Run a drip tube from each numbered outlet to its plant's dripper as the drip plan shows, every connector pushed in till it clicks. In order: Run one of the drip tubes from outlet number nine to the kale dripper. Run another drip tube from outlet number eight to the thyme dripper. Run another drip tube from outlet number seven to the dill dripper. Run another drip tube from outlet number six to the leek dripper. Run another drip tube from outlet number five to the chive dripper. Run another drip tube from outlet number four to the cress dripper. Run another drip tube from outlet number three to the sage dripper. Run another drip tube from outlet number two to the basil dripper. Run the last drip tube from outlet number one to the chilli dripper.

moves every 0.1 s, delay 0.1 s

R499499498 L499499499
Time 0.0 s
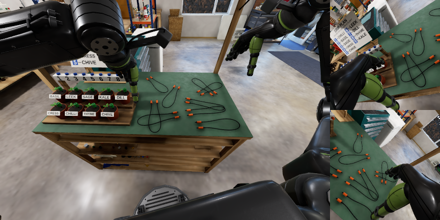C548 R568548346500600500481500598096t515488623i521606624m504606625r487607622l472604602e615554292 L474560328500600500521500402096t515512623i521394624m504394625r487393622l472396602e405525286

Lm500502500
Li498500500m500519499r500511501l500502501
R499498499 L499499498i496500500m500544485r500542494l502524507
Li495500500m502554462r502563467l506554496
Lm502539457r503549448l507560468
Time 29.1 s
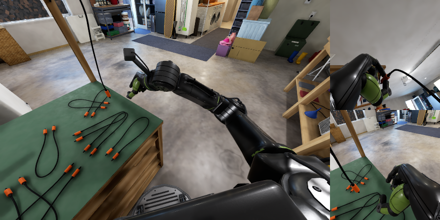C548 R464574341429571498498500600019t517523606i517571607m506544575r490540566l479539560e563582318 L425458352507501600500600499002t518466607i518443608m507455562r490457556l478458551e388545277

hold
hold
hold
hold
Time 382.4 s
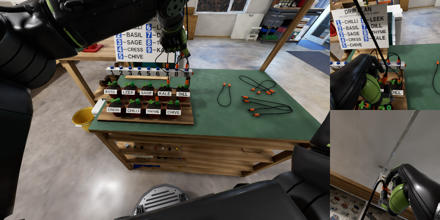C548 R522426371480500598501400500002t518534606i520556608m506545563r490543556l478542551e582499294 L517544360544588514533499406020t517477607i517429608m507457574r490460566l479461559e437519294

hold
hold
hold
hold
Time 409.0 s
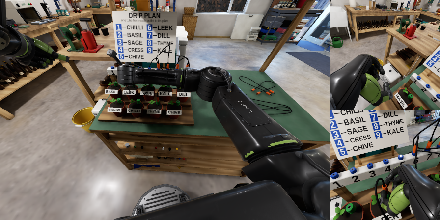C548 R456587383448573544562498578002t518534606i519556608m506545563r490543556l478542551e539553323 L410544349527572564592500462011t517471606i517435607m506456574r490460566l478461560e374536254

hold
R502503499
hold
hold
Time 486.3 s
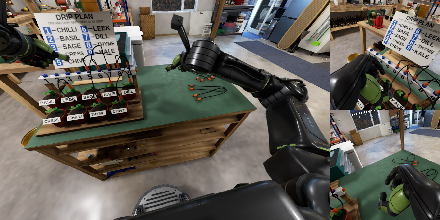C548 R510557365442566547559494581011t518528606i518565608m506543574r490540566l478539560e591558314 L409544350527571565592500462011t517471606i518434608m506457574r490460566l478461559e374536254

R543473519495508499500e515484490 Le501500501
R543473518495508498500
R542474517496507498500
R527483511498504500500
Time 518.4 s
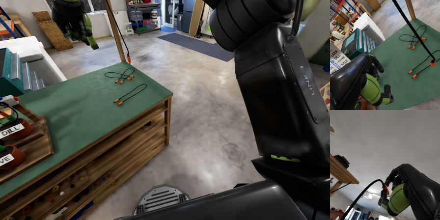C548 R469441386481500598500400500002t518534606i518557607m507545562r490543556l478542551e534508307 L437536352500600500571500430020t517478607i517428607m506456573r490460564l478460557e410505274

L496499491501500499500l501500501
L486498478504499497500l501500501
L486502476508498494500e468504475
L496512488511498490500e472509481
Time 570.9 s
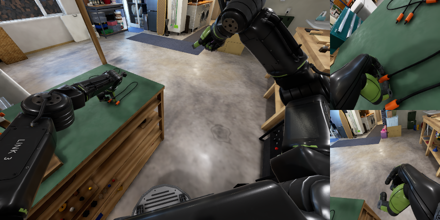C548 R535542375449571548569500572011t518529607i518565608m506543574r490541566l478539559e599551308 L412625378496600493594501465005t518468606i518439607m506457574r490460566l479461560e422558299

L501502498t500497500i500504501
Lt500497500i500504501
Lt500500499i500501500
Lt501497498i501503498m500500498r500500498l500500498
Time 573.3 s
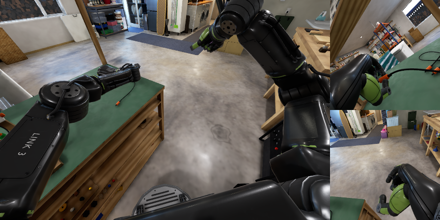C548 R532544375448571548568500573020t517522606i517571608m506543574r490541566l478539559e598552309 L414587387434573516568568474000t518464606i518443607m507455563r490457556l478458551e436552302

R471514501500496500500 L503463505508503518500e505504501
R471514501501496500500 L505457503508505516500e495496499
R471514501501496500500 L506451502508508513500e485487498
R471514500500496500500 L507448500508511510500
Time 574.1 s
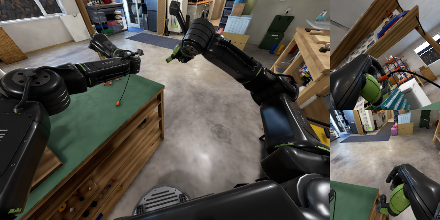C548 R508557378443571542559500581020t517522606i517571608m506543574r490541566l478539559e585558317 L420546391420538546534593483000t518464606i518443607m507455563r490457556l478458551e427540299

R472514501500496501500 L510447498506515504500e484471487
R472514501500496500500 L510447497506514504500e486475487
R472514501501496500500 L509447498505514504500e488476486
R472514501501496500500 L509447498505514504500e489477486
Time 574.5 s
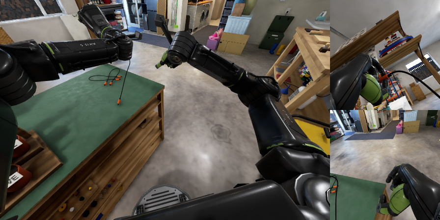C548 R495564379441571538554500584020t517522607i517571608m506543574r490541566l478539559e577561320 L425523391430529565524596484000t518464606i518443607m507455563r490457556l478458551e420527293

R472514501500496500500 L510447498506515504500e490480487
R472513501500496500500 L510446498506515504500e492482487
R473513501500497500500 L509446498506515504500e494484488
R484507500 L509446498506514504500e496486489
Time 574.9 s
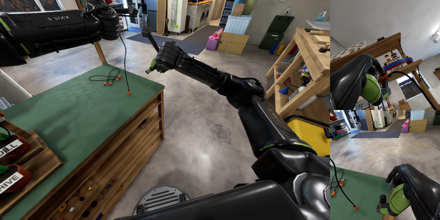C548 R483571380439571534549500587020t517522606i517571608m506543574r490541566l478539559e569564322 L430499392444519581515598487000t517464606i518443607m507455563r490457556l478458551e415518287

R495501499501499501500 L509447498506514504500e498487491
R501499499 L510446499506515504500e500488492
R502499499500500500500 L511446499506515504500e503490494
L510447499506515504500t502487494i503515491e507491497
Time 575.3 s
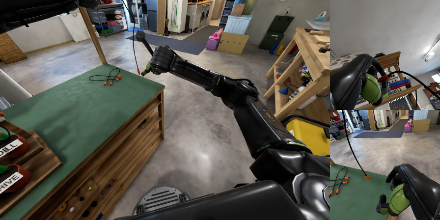C548 R479573380438570534547500588020t517522607i517571608m506543574r490541566l478539559e566565322 L435476393462509592507600493000t517464606i518443607m507455563r490457556l478458551e414511282

L509451499505514504500e510493499
L505469498503508502500e508496501
L502489498502503501500e504500502
hold
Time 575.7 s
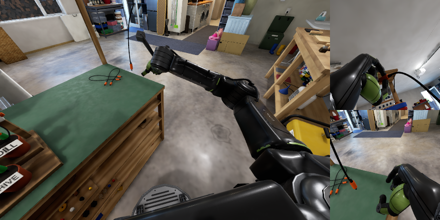C548 R479573380438571534547500588020t517522607i517571608m506543574r490541566l478539559e566565322 L439456393480501598501600499000t518464606i519443608m507455563r490457556l478458551e417507281

hold
hold
hold
hold
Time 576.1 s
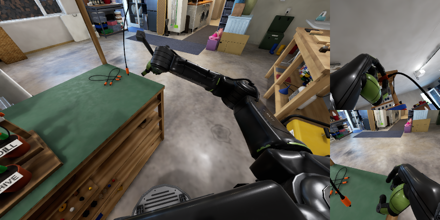C548 R479573380438571533547500588020t517522607i517571608m506543574r490541566l478539559e566565322 L439456393480500598500600500000t518464606i519443608m507455563r490457556l478458551e417507281

hold
L500499498
hold
hold
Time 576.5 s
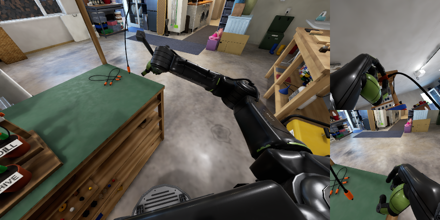C548 R479573380438571534547500588020t517522607i517571608m506543574r490541566l478539559e566565322 L439456393480500598500600500000t518464606i519443608m507455563r490457556l478458551e417507281

hold
hold
hold
hold
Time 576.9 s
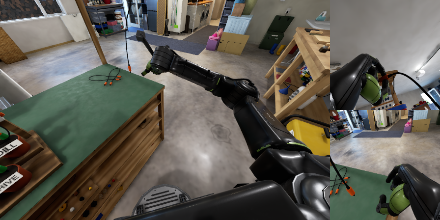C548 R479573380438571534547500588020t517522607i517571608m506543574r490541566l478539559e566565322 L439456393480500598500600500000t518464606i519443608m507455563r490457556l478458551e417507281

hold
hold
hold
hold
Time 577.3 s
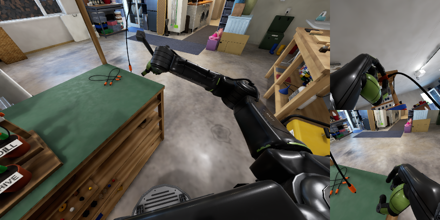C548 R479573380438571534547500588020t517522607i517571608m506543574r490541566l478539559e566565322 L439456393480500598500600500000t518464606i519443608m507455563r490457556l478458551e417507281

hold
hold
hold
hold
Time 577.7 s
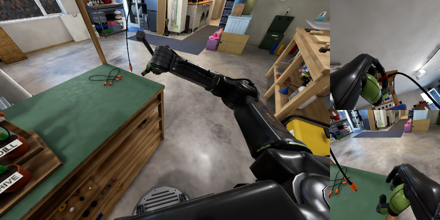C548 R479573380438571534547500588020t517522607i517571608m506543574r490541566l478539559e566565322 L439456393480500598500600500000t518464606i519443608m507455563r490457556l478458551e417507281

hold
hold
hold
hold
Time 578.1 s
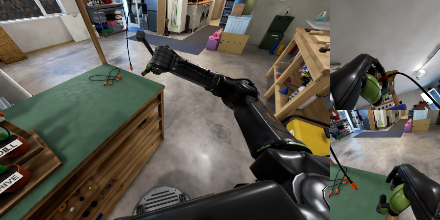C548 R479573380438571534547500588020t517522607i517571608m506543574r490541566l478539559e566565322 L439456393480500598500600500000t518464606i519443608m507455563r490457556l478458551e417507281

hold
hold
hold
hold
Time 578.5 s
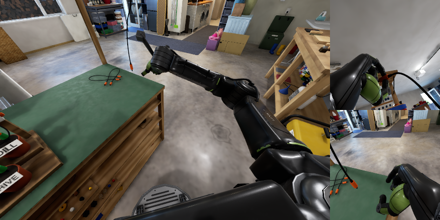C548 R479573380438571534547500588020t517522607i517571608m506543574r490541566l478539559e566565322 L439456393480500598500600500000t518464606i519443608m507455563r490457556l478458551e417507281

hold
Lt503487494i503515490
hold
hold
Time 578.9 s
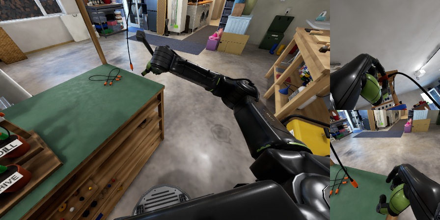C548 R479573380438571534547500588020t517522607i517571608m506543574r490541566l478539559e566565322 L439456393480500598500600500000t518464606i519443608m507455563r490457556l478458551e417507281

hold
hold
hold
hold
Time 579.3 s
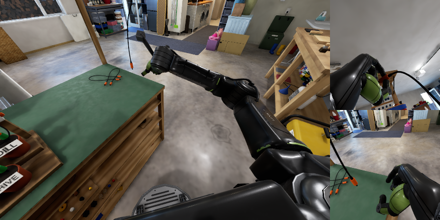C548 R479573380438571534547500588020t517522607i517571608m506543574r490541566l478539559e566565322 L439456393480500598500600500001t519465606i519443607m507455563r490457556l478458551e417507281

hold
hold
hold
hold
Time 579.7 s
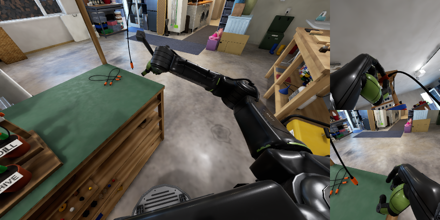C548 R479573380438571534547500588020t517522607i517571608m506543574r490541566l478539559e566565322 L439456393480500598500600500001t519465606i519443607m507455563r490457556l478458551e417507281

hold
hold
hold
hold
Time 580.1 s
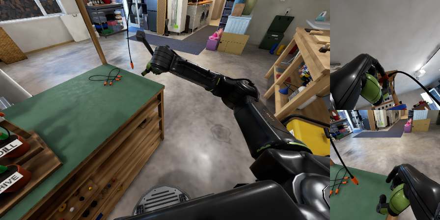C548 R479573380438571534547500588020t517522607i517571608m506543574r490541566l478539559e566565322 L439456393480500598500600500001t519465606i519443607m507455563r490457556l478458551e417507281

hold
hold
R485498508499500500500
R470498518498500500500
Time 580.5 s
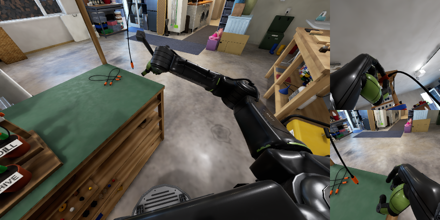C548 R478573381438571533547500588020t517522607i517571608m506543574r490541566l478539559e566565322 L439456393480500598500600500001t519465606i519443607m507455563r490457556l478458551e417507281

R463498521498500499500e458488504 Lt500486493i503514490
R466497520498500499500
R479497511
R494498502
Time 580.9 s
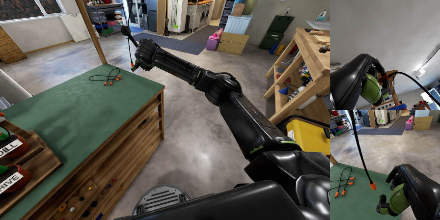C548 R464573390438573530547503588020t517522607i517571608m506543574r490541566l478539559e550561323 L439456393480500598500600500000t518465606i519443608m507455563r490457556l478458551e418507281

hold
hold
hold
hold
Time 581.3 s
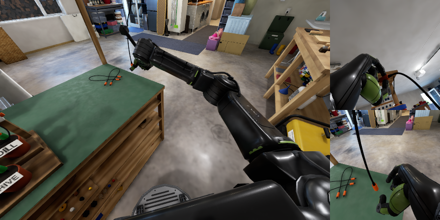C548 R463572390438572531547503588020t517522607i517571608m506543574r490541566l478539559e548560324 L439456393480500598500600500000t518465606i519443608m507455563r490457556l478458551e417507281

R500499500
R500499500
hold
hold
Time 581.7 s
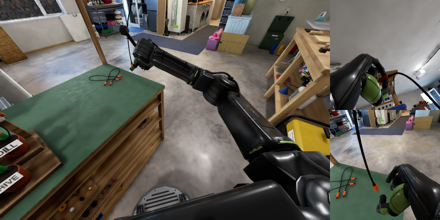C548 R463573391438572531547503588020t517522607i517571608m506543574r490541566l478539559e548560323 L439456393480500598500600500000t518465606i519443608m507455563r490457556l478458551e417507281

R495500501507500502500
R489501503512500503500
R486501504509499502500
R485499505
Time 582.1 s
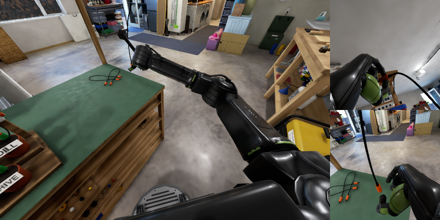C548 R460573392437567538547495588020t517522607i517571608m506543574r490541566l478539559e547563323 L439456393480500598500600500000t518465606i519443608m507455563r490457556l478458551e417507281

R491498503501500501500
hold
R501498499
hold
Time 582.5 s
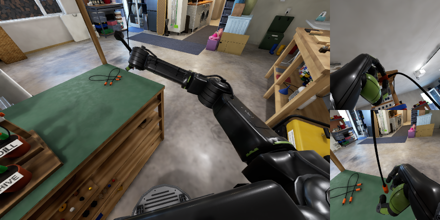C548 R457573394436566539547493588020t517522607i517571608m506543574r490541566l478539559e544563323 L439456393480500598500600500000t518465606i519443608m507455563r490457556l478458551e418507281

Rt501505500i501495500
R500500500
R500501501t500504500i500495500
Rt500502500i501495500
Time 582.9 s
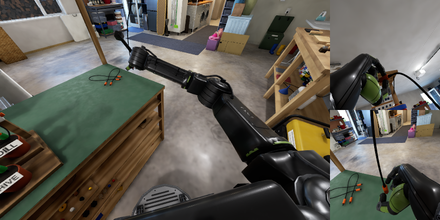C548 R457573394436566539547493588014t518526607i518567608m506543574r490541566l478539559e543563323 L439456393480500598500600500000t518465606i519443608m507455563r490457556l478458551e417507281

Ri501495500 Lt503487493
Rt500502500i501495500
Rt500503500i500495500
R501499499t500504500i500495500
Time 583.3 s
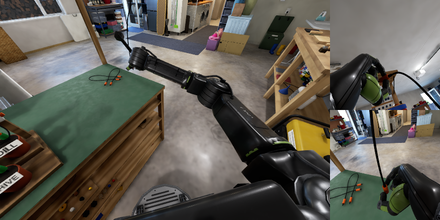C548 R457573394436566539547493588008t517529607i518561608m506543574r490541566l478539559e543563323 L439456393480500598500600500000t519465606i519443607m507455563r490457556l478458551e417507281

Rt500504500i500495500
Rt500504500i500495500
Rt500499499i500499499
Rt501502498i501497497m500500499r500500499
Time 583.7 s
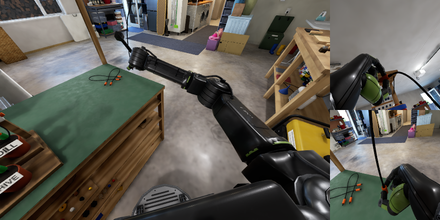C548 R457573394436566539547493588003t517532607i518557609m506543574r490541566l478539559e543563323 L439456393480500598500600500001t519465606i519443607m507455563r490457556l478458551e417507281

Rt501505497i501494496m500500497r500500497l501500497
Rt501507497i501493497
Ri501493497m500500497r500500497
Rt500507496i502491496m500500497r500500497l501500498
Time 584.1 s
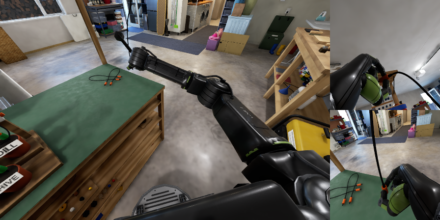C548 R457573394436566539547493588002t518533606i518557608m506543571r490540563l479539557e543563323 L439456393480500598500600500001t519465606i519443607m507455563r490457556l478458551e417507281

Rm500500497l501501498
Rm500500497r500500497l500500498
R502498498t500507496m500500497r500500497l500500498
hold
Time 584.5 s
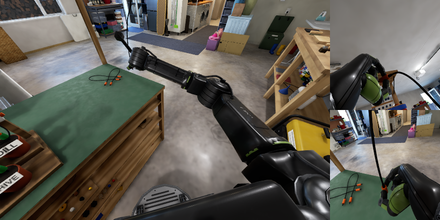C548 R457573394436566539547493588002t518533607i520557608m506544567r490540560l479539554e543563323 L439456393480500598500600500001t519465606i519443607m507455563r490457556l478458551e417507281

Rm500500497r500501497l500501498
hold
R500499499
Rm500501499r499501499l500501499 B500500504
B499502515
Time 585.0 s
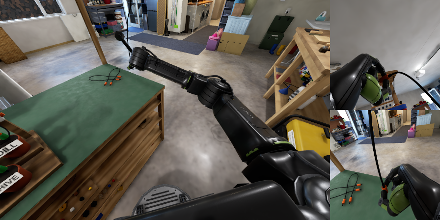C548 R457573394436566539547494588001t518533607i520557608m506544564r491541557l479540552e544563323 L439456393480500598500600500001t519465606i519443607m507455563r490457556l478458551e417507281

B498504532
Rr500501499 B497505547
B497506558
B496508565
